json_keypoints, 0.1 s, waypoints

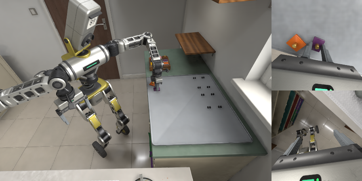R 319 -244 243, 0 0 -100, 0 -100 0, 110. L 366 340 25, 0 0 -100, 79 -62 0, 31. Base. Camera 839 -335 753, -54 51 -67, 74 67 -8
{"right": {"points": [319.3, -244.5, 362.5, 319.3, -179.4, 242.5, 319.3, -309.4, 242.5]}, "left": {"points": [365.8, 339.6, 144.6, 385.6, 324.0, 24.6, 345.6, 355.2, 24.7]}, "base": [0.0, 0.0, 0.000]}

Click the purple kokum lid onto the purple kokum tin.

{"right": {"points": [319.7, -244.1, 361.6, 319.7, -179.1, 241.7, 319.8, -309.1, 241.6]}, "left": {"points": [365.8, 339.5, 145.1, 385.8, 323.9, 25.1, 345.8, 355.1, 25.2]}, "base": [0.5, -0.1, 0.000]}
